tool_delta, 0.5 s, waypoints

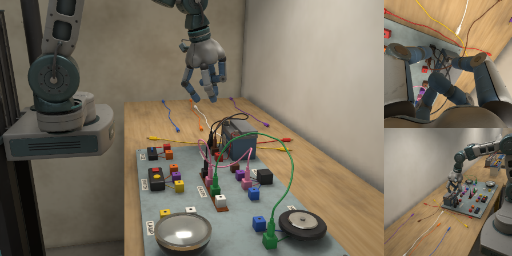R 64 216 954, 25 96 12, 96 -23 -18, 9, tips 0 -51 157, 22 0 158, 0 -23 109, -23 0 157. Base. Camera 1247, 0 32 95, 100 -1 0

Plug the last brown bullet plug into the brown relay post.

R630534527510479590501t500499499i500500499m500500500r500500500 B500500500
